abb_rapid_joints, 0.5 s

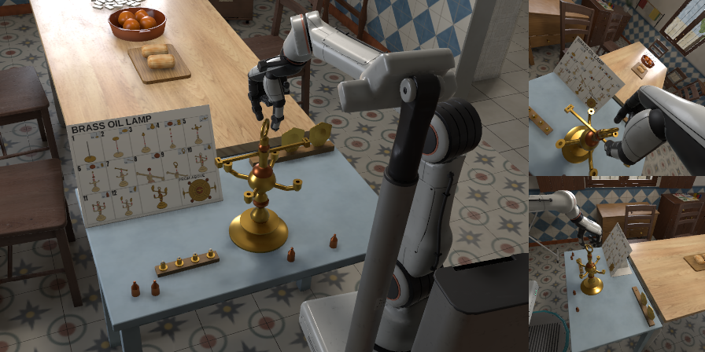R joints -17 -5 98 -17 66 -20, 555 177 1145, -11 -4 -99, 94 31 -12, 26, tips 21 34 177, 22 99 178, 9 62 105, -14 57 94, -30 55 85. Torso joints 462. Camera -686 578 1975, 75 -24 -62, -27 -96 5
MoveAbsJ [-16.9,-4.5,98.3,-16.9,65.8,-19.6], vmax, fine, tool0;
g_MoveTo 25.6;
Set_thumb [20.7,33.7,176.5];
Set_index [21.9,99.4,177.8];
Set_middle [8.8,61.8,105.2];
Set_ring [-14.0,57.0,94.0];
Set_little [-30.0,55.0,84.5];
Set_torso [462.1];

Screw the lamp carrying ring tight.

MoveAbsJ [-17.0,-4.7,100.6,-16.1,63.1,-18.7], vmax, fine, tool0;
g_MoveTo 25.1;
Set_thumb [20.8,33.7,176.6];
Set_index [22.3,98.8,177.8];
Set_middle [8.7,62.0,105.5];
Set_ring [-14.1,56.9,93.5];
Set_little [-29.5,55.0,84.5];
